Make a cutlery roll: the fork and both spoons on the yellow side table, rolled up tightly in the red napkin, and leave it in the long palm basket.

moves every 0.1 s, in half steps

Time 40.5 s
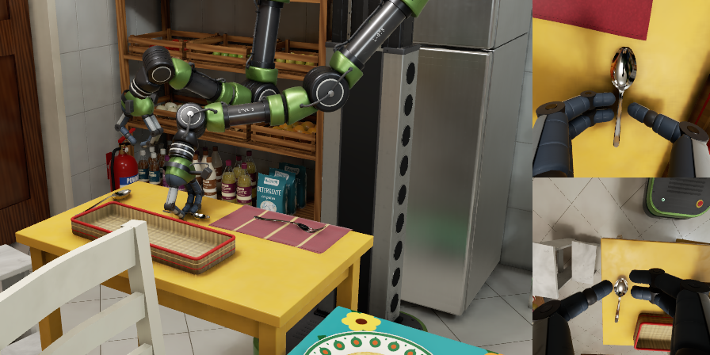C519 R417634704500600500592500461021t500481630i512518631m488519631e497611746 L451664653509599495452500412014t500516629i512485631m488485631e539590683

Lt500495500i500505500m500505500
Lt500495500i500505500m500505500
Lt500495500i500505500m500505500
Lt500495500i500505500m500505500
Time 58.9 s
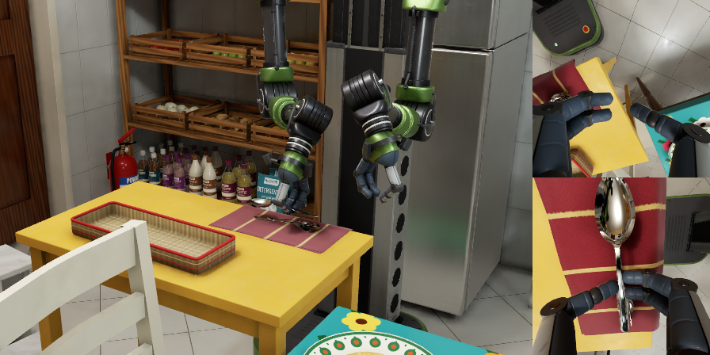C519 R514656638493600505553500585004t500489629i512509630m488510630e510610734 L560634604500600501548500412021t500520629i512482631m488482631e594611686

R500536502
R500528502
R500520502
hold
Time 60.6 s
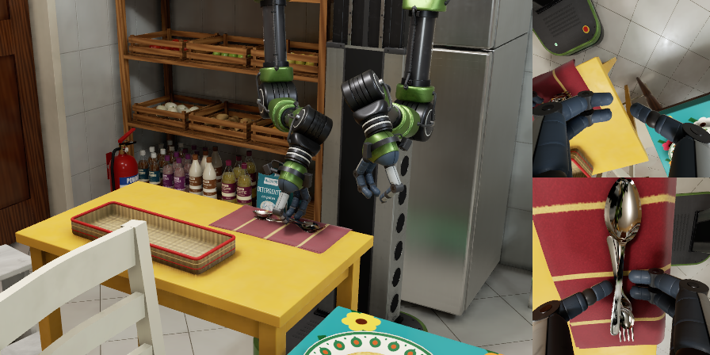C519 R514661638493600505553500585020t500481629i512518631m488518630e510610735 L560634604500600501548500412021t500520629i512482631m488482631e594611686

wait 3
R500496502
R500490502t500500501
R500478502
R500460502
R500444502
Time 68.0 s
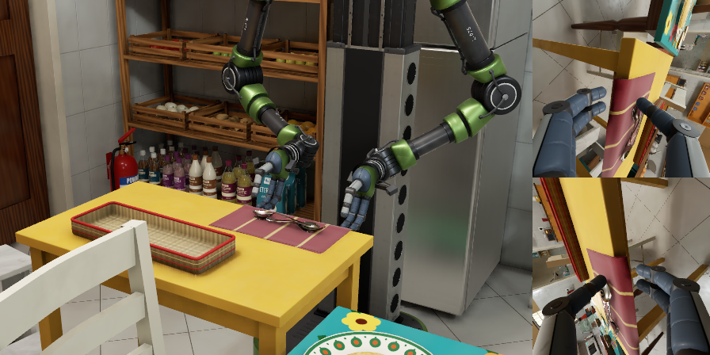C519 R497662675457558431535582546041t500471645i512529646m488528647e484603785 L550662641457558431474418449041t500530646i512471647m488471647e650595697

R486530480 L486530480
R482516472 L484516472
R480506470 L482506470
R482500472 L484500472
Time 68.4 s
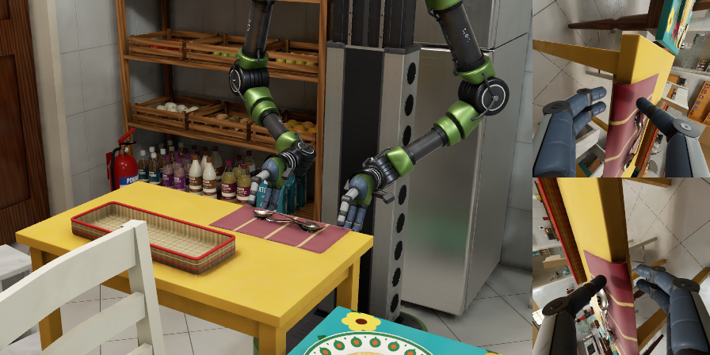C519 R494665671456557431534582546041t500471645i512529646m488528647e489605784 L547665637457557430473418449041t500530646i512471647m488471647e644598704

R486498478 L486498478
L492498486
R496500494
hold
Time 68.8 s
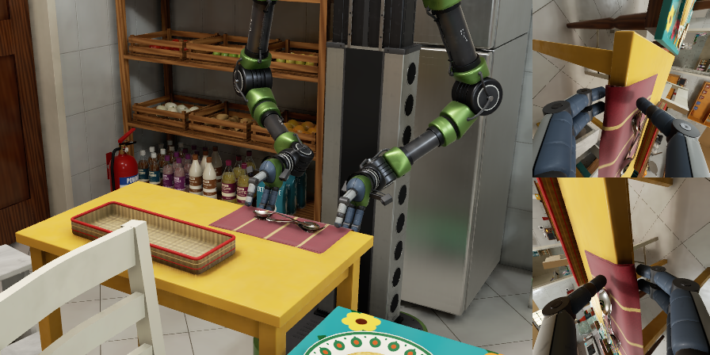C519 R493665668456557431534582547041t500471645i512529646m488528647e492605784 L546665635457558431473418449041t500530646i512471647m488471647e641599708

hold
hold
hold
L500500500
hold
R502500498
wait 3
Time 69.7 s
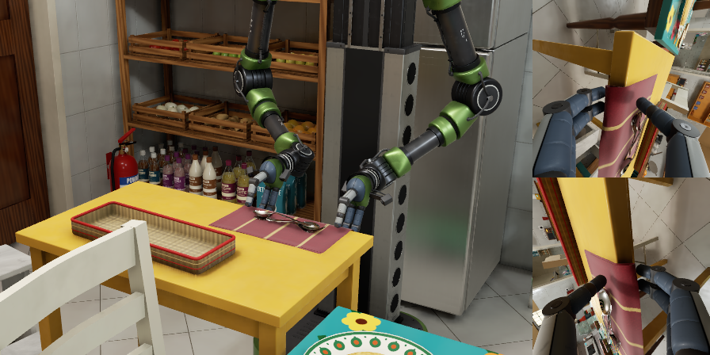C519 R493665668456557431534582547041t500471645i512529646m488528647e492605783 L546665635457557431473418449041t500530646i512471647m488471647e641599708

hold
R500498502t500504500i500495500m500495500 L500498502t500495500i500505500m500505500
R500498504
R502496506t500504500i500495500m500495500 L502496504t500495500i500505500m500505500
R502496506t500504500i500495500m500495500 L504496506t500495500i500505500m500505500
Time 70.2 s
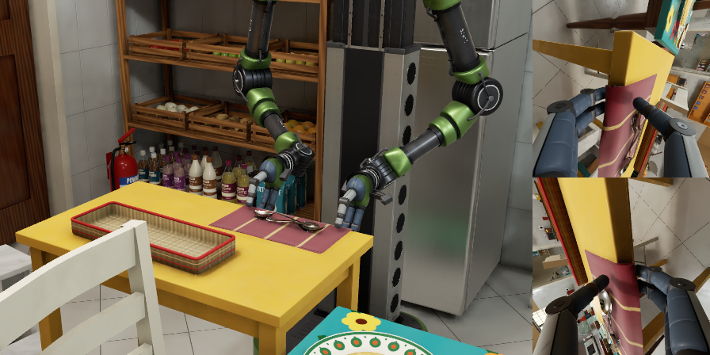C519 R493665668456557431534582547033t500474645i512524646m488524647e492605784 L546665635457557431473418449033t500525646i512476647m488475647e642599708

R504494506t500504500i500495500m500495500 L504494506t500495500i500505500m500505500
R504494506t500504500i500495500m500495500 L504494506t500495500i500505500m500505500
R504494506t500504500i500495500m500495500 L504496506t500495500i500505500m500505500
R504496506t500504500i500495500m500495500 L504496508t500495500i500505500m500505500
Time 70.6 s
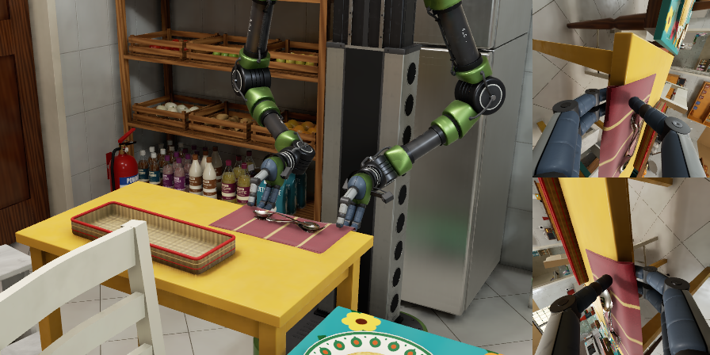C519 R494664669456557431534582547022t500479645i512519646m488518647e491605784 L546664636457557431473418449021t500519646i512481647m488481647e643598707

R504496506t500504500i500495500m500495500 L504494508t500495500i500505500m500505500
R504496506t500504500i500495500m500495500 Lt500495500i500505500m500505500
R504494506t500504500i500495500m500495500 L502494506t500495500i500505500m500505500
R502494506t500504500i500495500m500495500 L502496506t500495500i500505500m500505500
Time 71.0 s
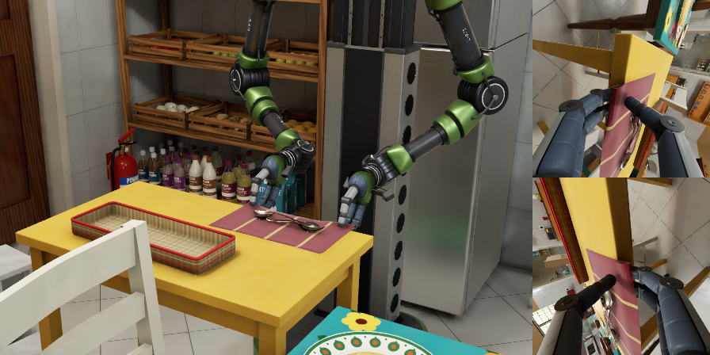C519 R495663670456557431534582547011t500485645i512512647m488512647e490605784 L547663637457557431473418449008t500512646i512488647m488488647e644598706

Rt500504500i500495500m500495500 Lt500495500i500505500m500505500
Rt500504501i500495500m500495500 L502498502t500495500i500505500m500506500
Rt500504501i500495500m500495500 Lt500495500i500505500m500506500
Rt500504500i500495500m500495500 Lt500494500i500505500m500506500
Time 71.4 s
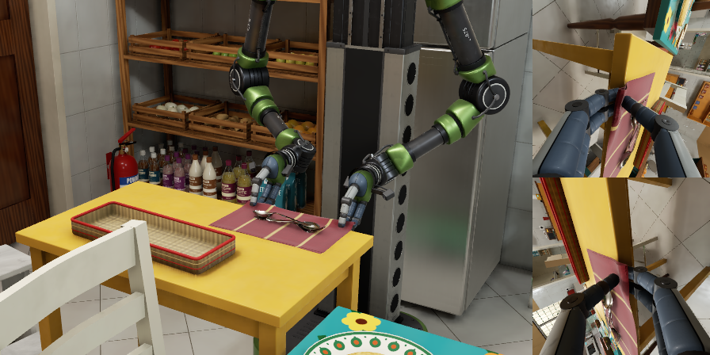C519 R495663671456557431534582547000t500489646i512507647m488506647e489604785 L547663638457557431473418449000t500508646i512493647m488493647e645598705

Rt500506500i500495500m500495500 Lt500494500i500506500m500506500
Rt500506500i500495500m500499500 Lt500498499i500506499m500502499
R500500500t500506500i500495500 Lt500494497i500504498m500505497
Rt500504498i500497498m500496498 Lt500490496i500507497m500508497
Rt500508496i500493497m500492497 Lt500488496i500507497m500509497
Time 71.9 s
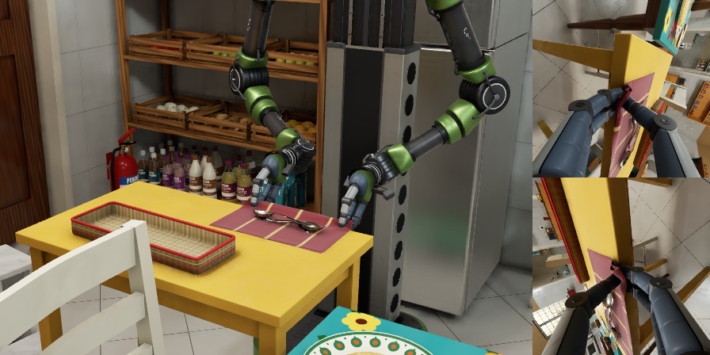C519 R495662671456557431534582546000t500492646i512504647m488505647e489604785 L547662638456557431473418449000t500507647i512495648m488494648e645597705

Rt500509496m500491497 Lt500490496i500506497m500508497
Ri500493497
hold
R498496496504500498500 L498496496504500496500
R494488494510500494500 L496490492510500494500
R492480488518500488500 L494480486518500488500
